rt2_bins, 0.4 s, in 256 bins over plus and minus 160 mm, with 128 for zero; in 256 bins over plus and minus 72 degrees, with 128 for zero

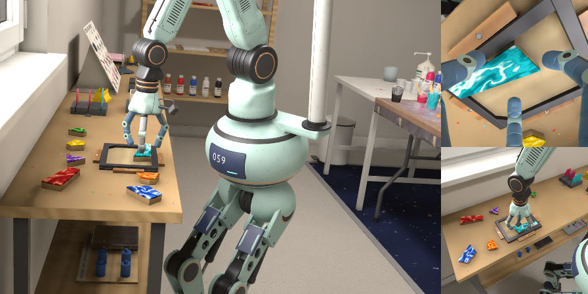R 333 -64 52, 0 -1 -100, 95 -30 1, 67, tips 0 -43 147, 36 21 147, -36 20 147. Base. Camera 1357 1045 499, -74 -61 -28, -65 75 10

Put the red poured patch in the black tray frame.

0 201 129 142 129 127 98 115 128 128 128 128 128 128 128 128 128 128 128 128
